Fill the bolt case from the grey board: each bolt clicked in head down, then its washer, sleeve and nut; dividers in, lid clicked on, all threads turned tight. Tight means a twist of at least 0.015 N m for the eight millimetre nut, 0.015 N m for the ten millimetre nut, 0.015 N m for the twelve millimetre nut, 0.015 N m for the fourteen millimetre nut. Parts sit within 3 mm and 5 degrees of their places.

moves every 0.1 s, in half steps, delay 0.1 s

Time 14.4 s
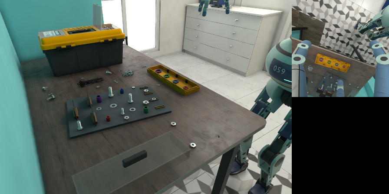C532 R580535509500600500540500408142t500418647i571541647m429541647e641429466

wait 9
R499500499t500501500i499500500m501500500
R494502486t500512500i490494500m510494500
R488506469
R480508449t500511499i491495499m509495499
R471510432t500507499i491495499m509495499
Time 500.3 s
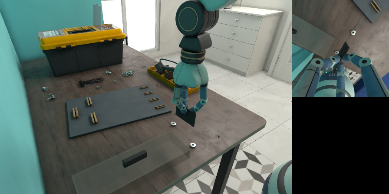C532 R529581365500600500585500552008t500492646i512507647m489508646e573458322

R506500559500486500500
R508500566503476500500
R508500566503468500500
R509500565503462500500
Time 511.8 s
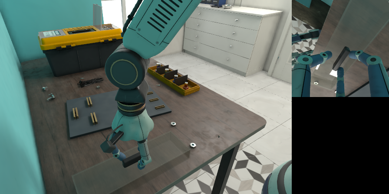C532 R491597334500600500449500586046t500469646i527516647m473516647e546468324

hold
hold
hold
Rt500509503i491495500m508495500
Rt500510502
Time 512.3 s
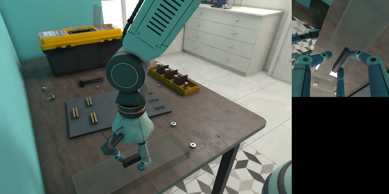C532 R491598334500600500449500586046t500469646i527516647m473516647e546469324

Rt500512501i491494500m508495501
Rt500517497i492495499m508495500
Rt500517495i495497499m507496499
Rt500518494i496497499m504498499
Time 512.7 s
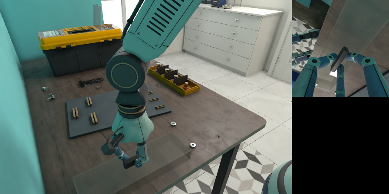C532 R491598334500600500449500586022t500485648i517511647m482512648e546469324

Rt500520492i496495498m504496498
Rt500520491i496492497m505492496
Rt500522488i496488496m505488495
Rt500524485i496484494m505484494
Rt500525483i495482493m506482493
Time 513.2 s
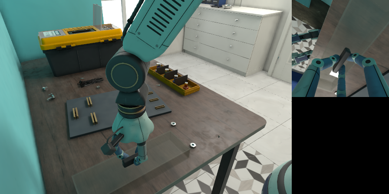C532 R491598334500600500449500586020t500490647i517514647m483514647e546469324

Rt500526482i493482493m508481493
R500498500
R500486500
R500472500
R500450500
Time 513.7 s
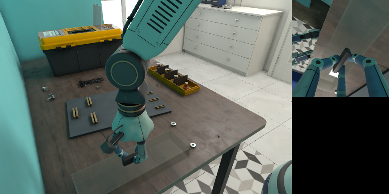C532 R491595334500600500449500586020t500490647i517514647m483514647e548467324

R501432504
R509426528499510499500
R515436556499522499500
R522456580501530499500
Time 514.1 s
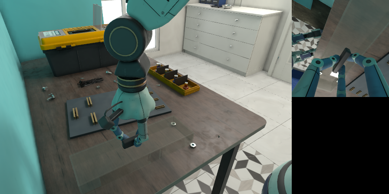C532 R493581340500600499456501590020t500490647i517514647m483514647e558463323

R526480593501532499500
R528494600500534500500
R528500603500534500500
R531500603501534499500
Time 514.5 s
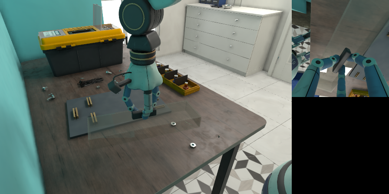C532 R498578359500600499477501597020t500490647i517514647m483514647e559462326

R531500603501534499500
R529500602503534500500
R528500603503534500500
R528500600501534499500
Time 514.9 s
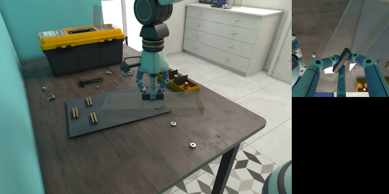C532 R505578381499600499502501600020t500490647i517514647m483514647e558464333

R529500602501534499500
R529500602501534499500
R529500602501534499500
R529500602503534500500
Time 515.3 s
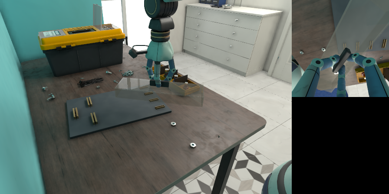C532 R511578403500600499528501596020t500490647i517514647m483514647e556469343

R529500602503534500500
R528500600501534499500
R526502602501534499500
R528502600501532501500
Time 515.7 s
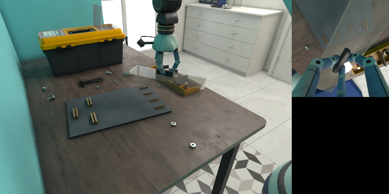C532 R518578426500600499552501586020t500490647i517514647m483514647e555476356

R529500602501532501500
R529498602503534500500
R528500600501534499500
R526502593501530499500
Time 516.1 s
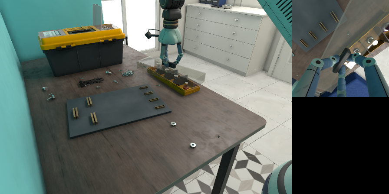C532 R524578448500600499572501570020t500490647i517514647m483514647e556486370

R525504586503528500500
R520506573503524500500
R516510558501518501500
R510514538
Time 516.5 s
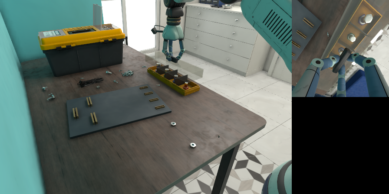C532 R530579465500600500584500554020t500490647i517514647m483514647e558500383

R506514523
R502508510501500499500
hold
hold
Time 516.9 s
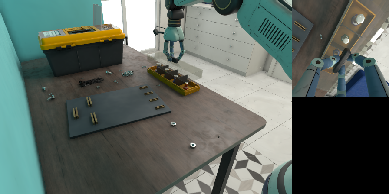C532 R531581470500600500585500552020t500490647i517514647m483514647e559508388

hold
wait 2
R500504497
R500508497503502500500
R500510497
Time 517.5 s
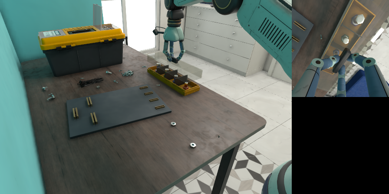C532 R531582469500600500585500552020t500490647i517514647m483514647e558507388

R500510500501500501500
R501510501497500503500
R503510503
R501510504497500503500
